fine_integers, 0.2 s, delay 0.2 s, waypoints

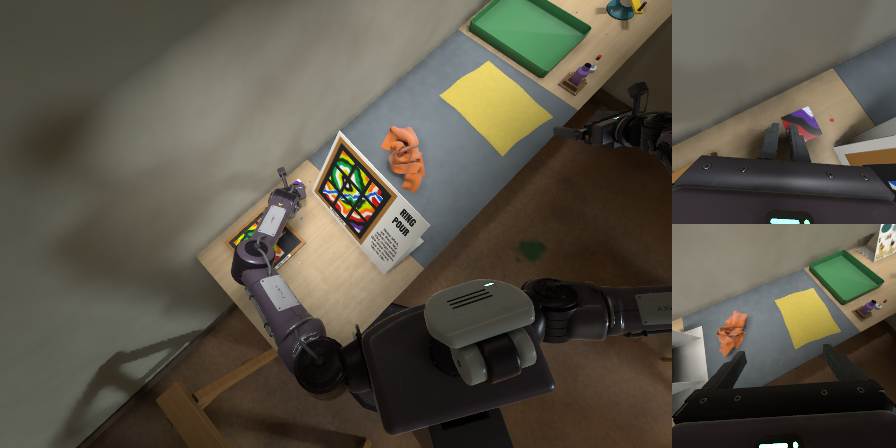R 486 -546 441, 68 6 -73, 11 -99 2, 110. L 698 246 26, 56 -1 -83, -5 -100 -2, 14. Base. Camera 107 155 1251, 32 -3 -95, -24 -97 -5
48551,-54611,44141,-28948,-1705,-11378,11000,69777,24586,2553,-29964,794,-9105,1415,0,0,0

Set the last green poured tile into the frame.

48521,-54591,44162,-28957,-1710,-11400,11000,64991,27518,2397,-29999,816,-8887,1408,12,7,-4
